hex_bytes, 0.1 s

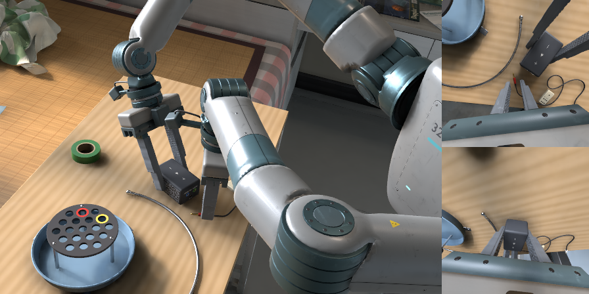R -17 732 788, 36 87 -35, 70 0 72, 55. L 61 728 708, -1 100 0, 3 0 100, 26. Camera 755, 7 63 78, 99 -12 0

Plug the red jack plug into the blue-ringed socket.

800800800800800800A65800800829800800800D18
